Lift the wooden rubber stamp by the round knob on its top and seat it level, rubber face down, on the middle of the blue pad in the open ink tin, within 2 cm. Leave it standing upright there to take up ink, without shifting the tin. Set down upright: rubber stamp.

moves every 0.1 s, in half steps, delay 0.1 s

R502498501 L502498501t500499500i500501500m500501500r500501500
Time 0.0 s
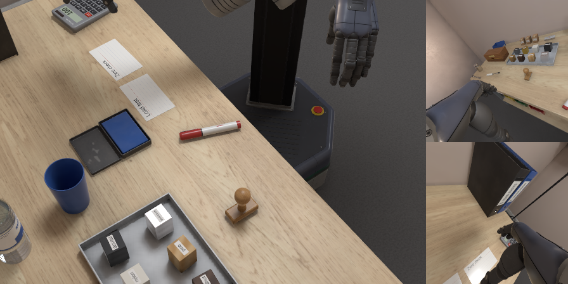C553 R432686489504599486411510544096t515488623i521606624m504606625r487607622l472604602e506688501 L555679439491599492503509600096t515512623i521394624m504394625r487393622l472396602e538690511

L496500499t500491501i500509501m500509500r500509500l500507504
L488502492497500500500t500488501i500514501m500512500r500512500l500509505
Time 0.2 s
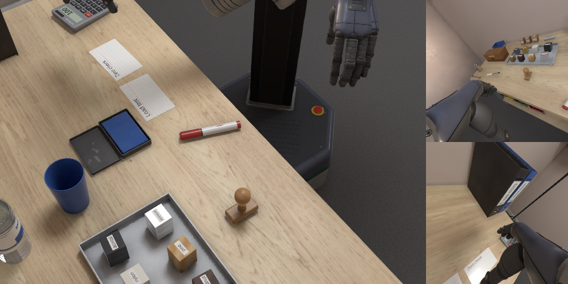C553 R432686489504599486411510544096t515488623i521606624m504606625r487607622l472604602e506688501 L554679439491599492503509600096t515509624i521398625m504397625r487396622l472397603e538690511

L473504482494498498500t500485501i500513501m500512500r500512500l501509504
L457506471491496498500t500489500i500505500m500512500r500511500l501510504
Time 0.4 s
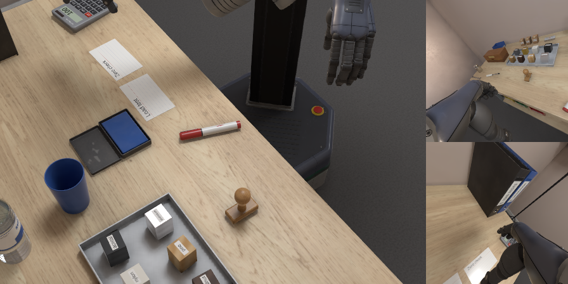C553 R432686489504599486411510544096t515488623i521606624m504606625r487607622l472604602e506688501 L553680437491599490503510599081t515501624i521407625m504404625r487404622l472403606e538690511

L443508459489494498500t500489500i500505500m500503500r500507500l500506502
L434512451487494497500t500497500i500502500m500503500r500503500l500504501
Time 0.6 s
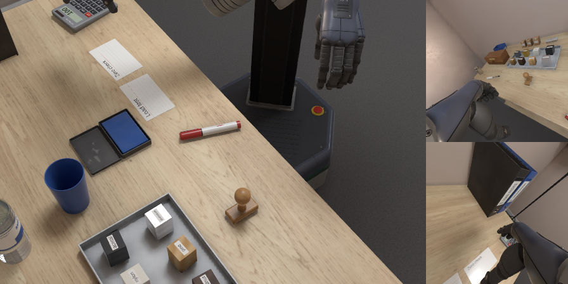C553 R432686489504599486411510544096t515488623i521606624m504606625r487607622l472604602e506688501 L545681431493599486500514599067t515492624i521411626m504411625r488411622l472410609e538692513

L431514449484492497500t500493500i500502500m500502500r500502500
L429516447481492497500t501483499i500508500m500507500
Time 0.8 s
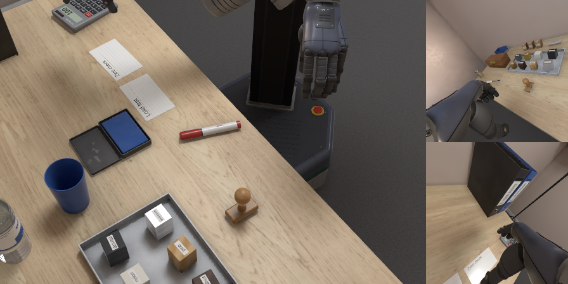C553 R432686489504599486411510544096t515488623i521606624m504606625r487607622l472604602e506688501 L537682425495598480498520598063t515490624i521412626m504412625r488412622l473414610e538693514

R502498504 L429520447480492496500t500503500i500502500m500502500r500501500l499496499
L432524447481492494500
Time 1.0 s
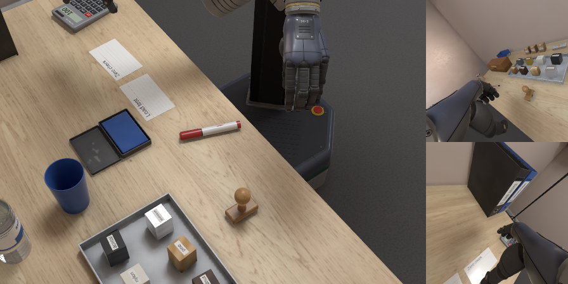C553 R432686489504599486411510544096t515488623i521606624m504606625r487607622l472604602e506688501 L531684420497597475496525597050t516481624i521417626m504415625r488413622l473415610e538694515

L436528445483492496500m500498500l499496499
L439532442481492497500l500499500
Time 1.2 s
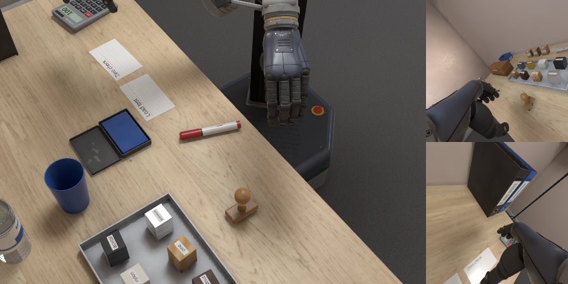C553 R432686489504599486411510544096t515488623i521606624m504606625r487607622l472604602e506688501 L522688412500595468493532594063t515492625i521415626m504414625r488413622l472411609e539694514

L446540443481492497500t500501500
L456548447481492497500
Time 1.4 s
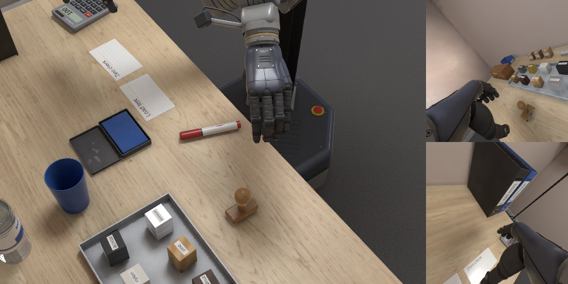C553 R432686489504599486411510544096t515488623i521606624m504606625r487607622l472604602e506688501 L517691407502593463491537592064t515493625i521414626m504414625r488413622l472411609e540694513

L471550454486494498500
L483548464489496498500
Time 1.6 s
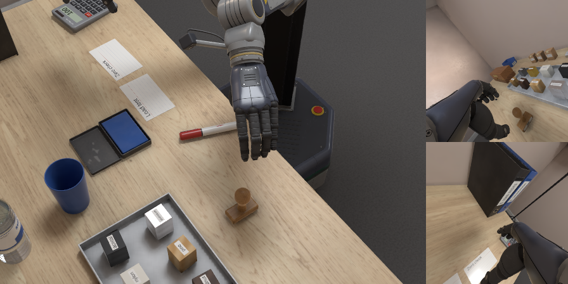C553 R432686489504599486411510544096t515488623i521606624m504606625r487607622l472604602e506688501 L512697401505590457489543590064t515493625i521414626m504414625r488413622l472411609e541694511

L494536476
L500524487494498500500
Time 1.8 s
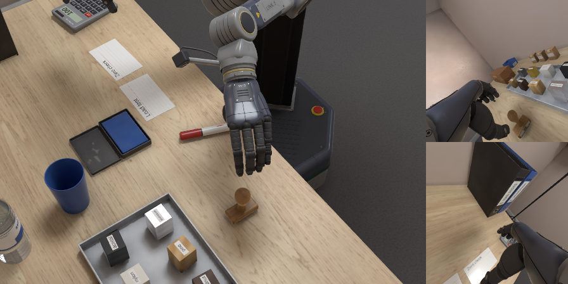C553 R432686489504599486411510544096t515488623i521606624m504606625r487607622l472604602e506688501 L510702397506589455489546588064t515493625i521414626m504414625r488413622l472411609e543694509

L504512495
hold
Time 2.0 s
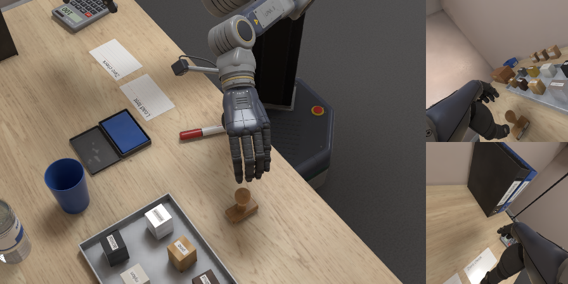C553 R432686489504599486411510544096t515488623i521606624m504606625r487607622l472604602e506688501 L510704396506588453488547587064t515493625i521414626m504414625r488413622l472411609e544694508

hold
hold
hold
